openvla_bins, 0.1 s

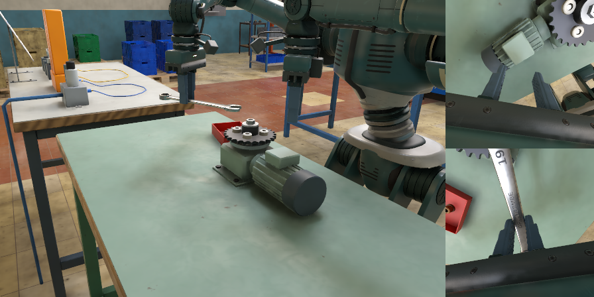R -91 -128 938, -2 93 37, -49 32 -82, 19. L 148 -74 765, -2 93 37, 30 -35 89, 44. Base. Camera 405, 1 -93 -37

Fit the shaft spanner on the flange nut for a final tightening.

130 133 131 127 126 127 0 128 128 128 128 128 128 102 128 128 128
